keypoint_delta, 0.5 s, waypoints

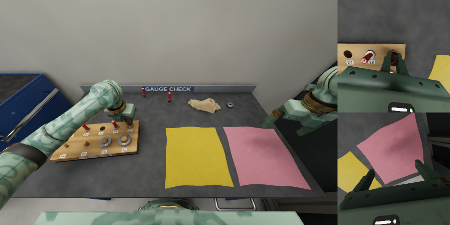R 431 365 227, 1 100 -1, 97 -1 -25, 110. L -196 446 326, 2 98 20, 99 0 -10, 15. Base. Head 0 50. Camera 1345, 0 77 64, 100 0 0

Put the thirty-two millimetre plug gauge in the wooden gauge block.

R501500500499498499499501500 L500506500486500501515500499 B500500500 E500500
